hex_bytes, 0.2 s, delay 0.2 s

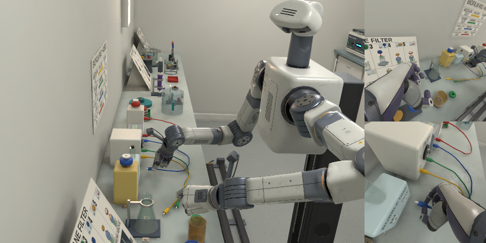R -84 842 1522, -36 90 -25, -3 26 96, 2, tips 18 34 106, 18 57 108, 6 45 62, -10 44 55, -23 42 50. L 77 627 973, 8 71 70, 99 0 -11, 21, tips 17 -22 106, 17 -72 107, 6 -44 74, -10 -40 66, -21 -39 60. Base. Camera 870, 2 37 93, 100 -6 0

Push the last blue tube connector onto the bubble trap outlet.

8497FB812800800800FFF800800800800800800800800800800800800800800800800800800800800800C7F800800800800800800800800800800800800800800800800800800
